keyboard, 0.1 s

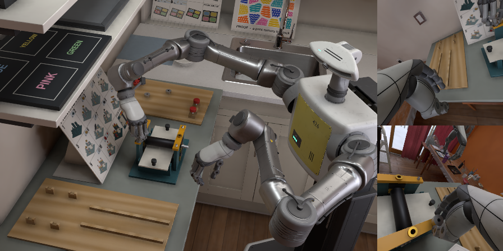R -122 1090 1377, 0 100 0, 50 0 -86, 22, tips 15 31 134, 25 70 135, 6 69 135, -11 44 71. L 119 1052 1135, 0 100 1, 96 0 29, 30, tips 15 -28 134, 25 -74 135, 7 -73 135, -11 -74 131. Base. Camera 1235, 4 60 80, 100 -6 0

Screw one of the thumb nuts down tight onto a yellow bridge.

R> a1 w1 e12 x18 thumb 0 3 0 middle 0 -2 -1 L> x1
